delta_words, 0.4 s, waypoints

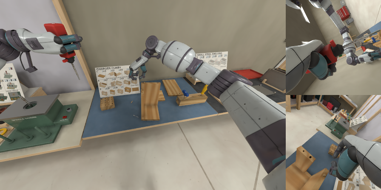R -37 375 609, 1 100 2, -97 1 -24, 2, tips 24 42 133, 27 75 135, 9 54 93. L -260 91 456, 56 2 83, -82 11 56, 0, tips 13 -57 141, 27 -38 131, 8 -44 97. Base. Head -11 41. Camera 1443, 0 66 76, 100 0 0

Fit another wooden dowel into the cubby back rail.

R right 0 open 1t500500500i500500500m500500501 L right 0 tipaway 0t504482492i499504497m500505495 B501561500
